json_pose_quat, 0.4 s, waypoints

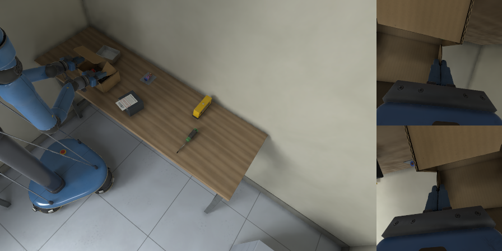R 538 -43 143, 96 -6 -28, 7 100 3, 6. L 537 154 145, 96 6 -28, -7 100 -3, 6. Base. Camera -37 -975 1251, 46 23 -86, 58 -81 10
{"right": {"position": [0.538, -0.043, 0.143], "rotation": [0.599, 0.035, 0.800, -0.008], "gripper": 0.006}, "left": {"position": [0.537, 0.154, 0.145], "rotation": [0.599, -0.036, 0.800, 0.011], "gripper": 0.006}, "base": [0.000, 0.000, 0.000]}

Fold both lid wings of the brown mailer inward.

{"right": {"position": [0.533, -0.043, 0.126], "rotation": [0.653, 0.035, 0.757, -0.006], "gripper": 0.000}, "left": {"position": [0.531, 0.154, 0.126], "rotation": [0.654, -0.037, 0.756, 0.006], "gripper": 0.000}}
